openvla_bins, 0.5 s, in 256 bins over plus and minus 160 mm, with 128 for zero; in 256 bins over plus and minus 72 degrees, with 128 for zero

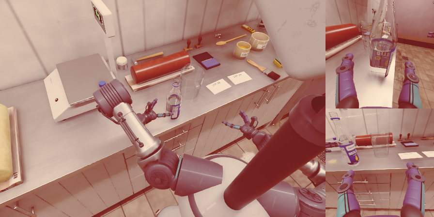R 295 38 813, -52 -54 66, 85 -38 36, 83, tips 0 -50 96, 8 49 96, -8 49 97. L 1 -4 845, 70 -40 59, 69 57 -44, 83, tips 0 50 96, 8 -49 97, -8 -50 97. Camera 759, 4 -64 -77

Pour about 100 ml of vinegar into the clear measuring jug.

128 128 128 128 128 128 255 128 128 128 128 128 128 128 128 128 142 124 143 128 128 128 255 128 128 128 128 128 128 128 128 128
